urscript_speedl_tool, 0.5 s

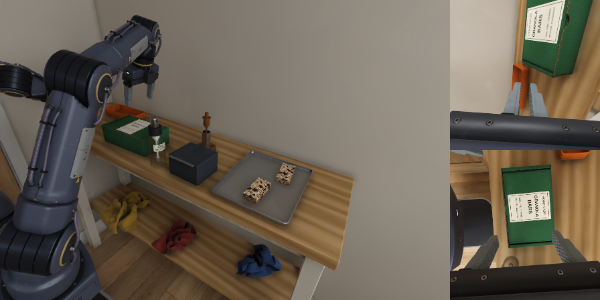R -283 260 793, -24 96 17, 49 -4 87, 86. L -472 301 814, 41 53 74, -26 85 -46, 13. Base. Camera 460, 3 49 87, 100 -6 0

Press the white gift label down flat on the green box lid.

halt
